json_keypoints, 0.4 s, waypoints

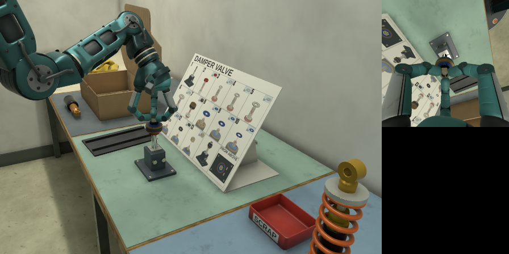R 451 68 152, 0 0 -100, -53 85 0, 15, tips 0 -17 135, 13 7 134, -14 8 134. Base. Camera 128 -654 501, 47 77 -42, 86 -51 3
{"arm": {"points": [450.5, 67.0, 271.7, 459.9, 52.8, 151.7, 441.5, 82.3, 151.8], "thumb": [0.0, -16.7, 135.2], "index": [12.7, 7.3, 133.7], "middle": [-13.7, 7.9, 134.3]}, "base": [0.0, 0.0, 0.000]}

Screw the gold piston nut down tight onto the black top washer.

{"arm": {"points": [449.2, 67.2, 271.8, 464.7, 54.7, 151.9, 434.6, 79.7, 151.7], "thumb": [0.0, -18.7, 135.2], "index": [14.7, 8.3, 133.7], "middle": [-16.0, 9.1, 134.7]}}
